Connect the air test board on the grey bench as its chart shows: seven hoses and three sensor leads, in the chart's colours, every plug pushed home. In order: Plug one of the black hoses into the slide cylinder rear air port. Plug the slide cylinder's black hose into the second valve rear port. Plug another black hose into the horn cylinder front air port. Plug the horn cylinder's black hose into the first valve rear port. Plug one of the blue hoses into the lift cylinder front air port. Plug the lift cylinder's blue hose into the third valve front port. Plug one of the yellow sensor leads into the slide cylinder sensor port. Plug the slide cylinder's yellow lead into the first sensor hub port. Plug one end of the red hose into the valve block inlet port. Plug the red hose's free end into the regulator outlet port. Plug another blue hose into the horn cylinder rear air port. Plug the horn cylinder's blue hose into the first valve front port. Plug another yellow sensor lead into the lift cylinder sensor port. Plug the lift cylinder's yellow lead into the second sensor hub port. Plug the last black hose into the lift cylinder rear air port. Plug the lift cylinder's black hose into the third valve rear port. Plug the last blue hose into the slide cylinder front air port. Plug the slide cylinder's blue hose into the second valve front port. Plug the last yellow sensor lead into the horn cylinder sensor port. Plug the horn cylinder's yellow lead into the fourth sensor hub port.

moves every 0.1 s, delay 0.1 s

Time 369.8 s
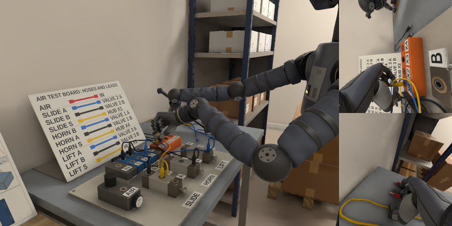C515 R502603597468593519551500586014t517526607i517568608m506543575r490540566l478539559e584553555 L485584474429568480533508406001t517466606i519445609m506454563r489457556l478458551e564570393

R499502500 L499504500
R498502501500501499500 L499506499
Rt500505500i500500501 L499509499
R498502500500500500500i500501500 L499510498
Rm501500500 L500511498
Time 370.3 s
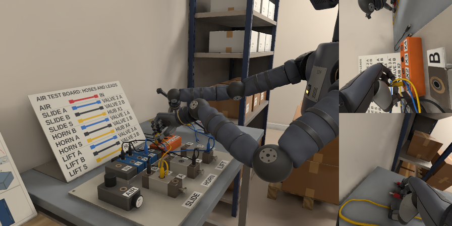C515 R502603597468593520552500585013t517527607i517567608m506543574r490540566l478539559e583552554 L485585473429567481533508406001t516465606i519445609m506454563r489457556l478458551e564570392

Rt500503500 L499513498
L499515497
Rt500499500 L499517497
Rt501502498i501494498m500500499r500500499l501500499 L499514496
Rt501510495i502487495m500500497r500500497l501501498
